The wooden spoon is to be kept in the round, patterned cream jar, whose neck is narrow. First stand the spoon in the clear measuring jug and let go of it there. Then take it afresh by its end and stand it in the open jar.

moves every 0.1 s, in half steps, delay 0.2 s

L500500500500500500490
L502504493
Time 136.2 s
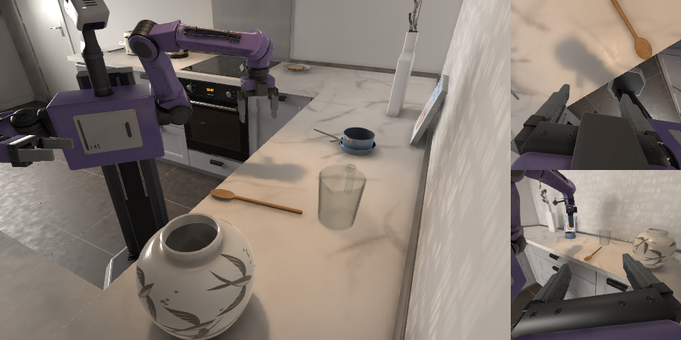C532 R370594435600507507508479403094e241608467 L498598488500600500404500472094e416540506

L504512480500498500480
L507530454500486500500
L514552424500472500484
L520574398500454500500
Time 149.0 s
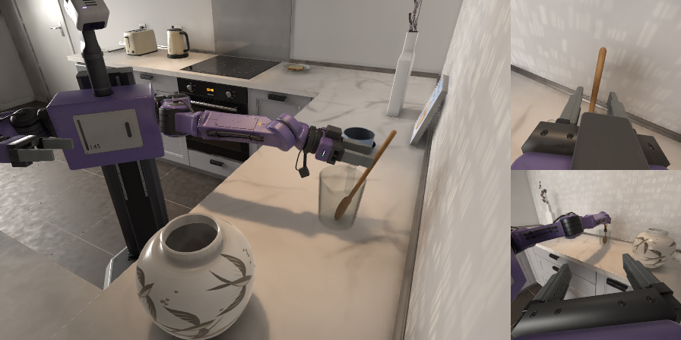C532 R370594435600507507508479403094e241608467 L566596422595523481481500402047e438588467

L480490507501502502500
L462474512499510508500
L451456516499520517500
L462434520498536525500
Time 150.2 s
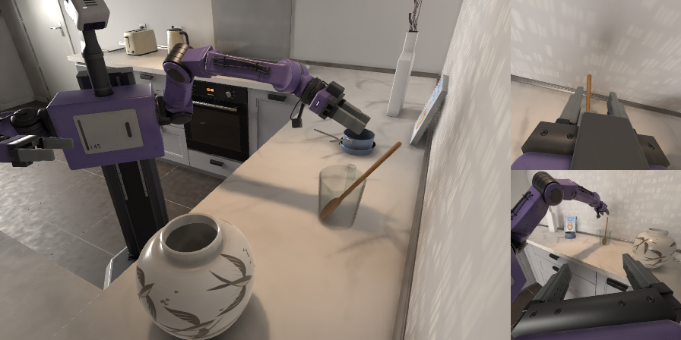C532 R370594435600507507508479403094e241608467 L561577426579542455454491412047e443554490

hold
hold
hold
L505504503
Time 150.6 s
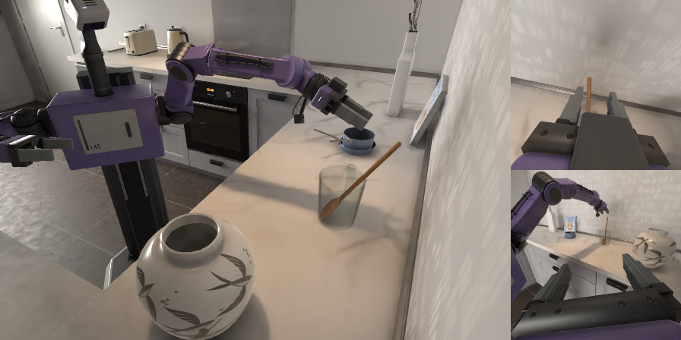C532 R370594435600507507508479403094e241608467 L562575426578542453452491413047e445553491

L514510507498502501500
L528522508495506507500
L541532507491514514500
L548542500484520522500
L552546492478526527500
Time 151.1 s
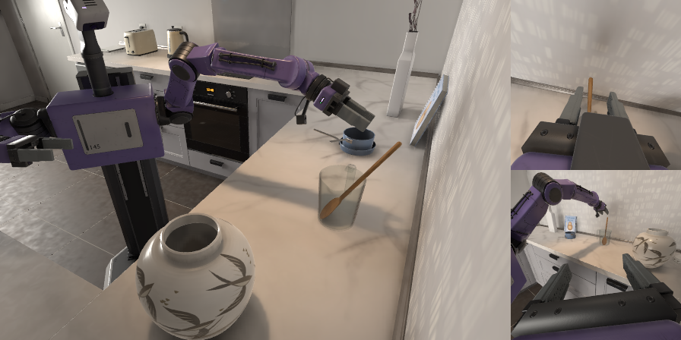C532 R370594435600507507508479403094e241608467 L564577427576543451451489414047e447553492

L553546478478526527500
L552544468480524523500
L548538464
L542534463
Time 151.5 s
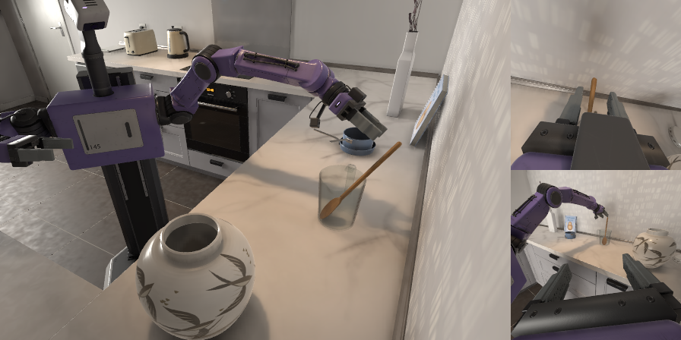C532 R370594435600507507508479403094e241608467 L572584425563547438443474422047e462557500

L530524471497504503500
L518518479
L511508488
hold
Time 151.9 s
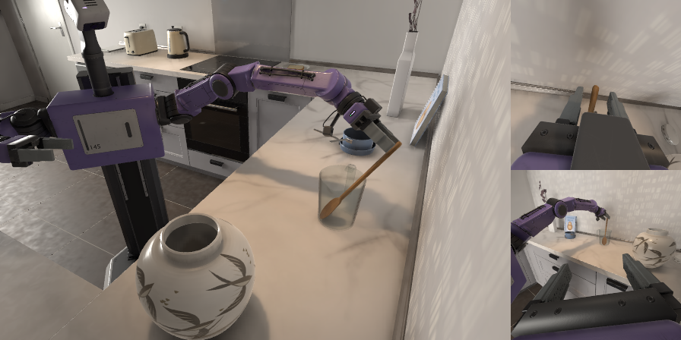C532 R370594435600507507508479403094e241608467 L578589420557547433440468426047e474570499

hold
L500500500500500500460
L499500498500500500460
L500500500500500500468
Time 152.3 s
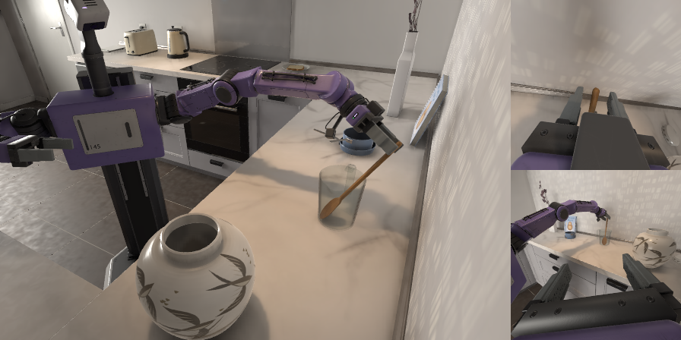C532 R370594435600507507508479403094e241608467 L579590419557547433440468427046e476575498

hold
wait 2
R500496500 L498498501
R500488500e500488500 L498488501e499486498
R500474500e500474500 L499474498e499472498
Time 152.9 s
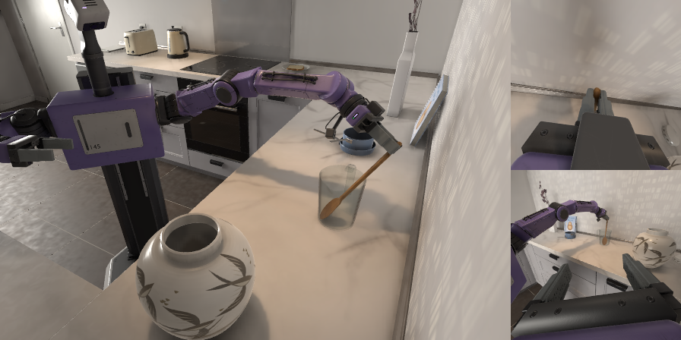C532 R370594435600507507508479403094e241608467 L580590419557547433440468427011e476575498

R498458501e500456500 L499456498e499456498
R498444501e500446500 L500442500e502448499
R498430501e502438499 L498430501e503444500
R500428500e500438497 L500428503e503446500
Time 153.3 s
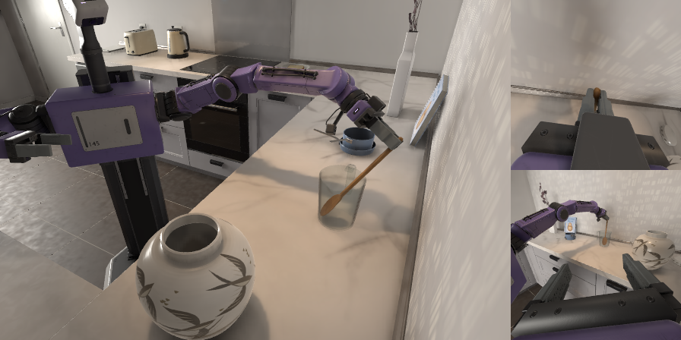C532 R370589435600507507508479403094e241605467 L579586419557547433440468427011e476572498

R500436500e502440499 L500436503e501446502
R500442500e502446499 L500440500e502448499
R500444500e500446500 L500442500e500446500
R500446500e500444500 L500444500e500444500
